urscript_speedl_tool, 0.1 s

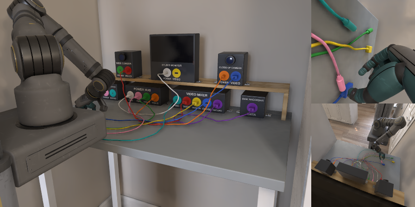R -283 320 1012, 3 73 68, -100 4 1, 16, tips 12 19 104, 13 59 105, 5 36 62. Base. Camera 363, -1 28 96, 100 3 0

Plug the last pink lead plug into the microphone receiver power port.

speedl(in_tool([0.061, -0.006, 0.073, 0.00, 0.00, 0.00]), a=5)
rq_move(216)
set_thumb([0.009, 0.042, 0.000])
set_index([-0.002, -0.033, 0.000])
set_middle([0.000, 0.000, 0.000])
set_base([0.000, 0.000, 0.00])
